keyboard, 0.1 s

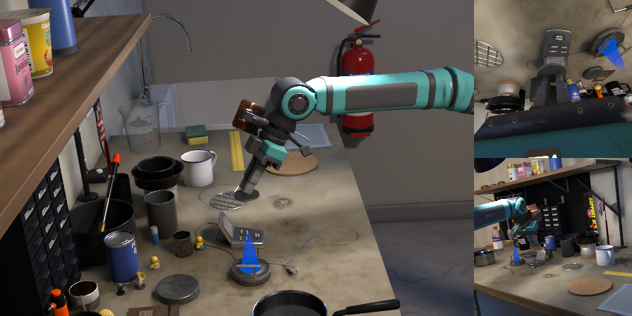R -22 644 1322, -51 85 -15, 30 0 -96, 14. Camera 1672, -3 40 92, 100 7 0

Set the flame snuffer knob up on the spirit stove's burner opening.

> s21 q1 x13
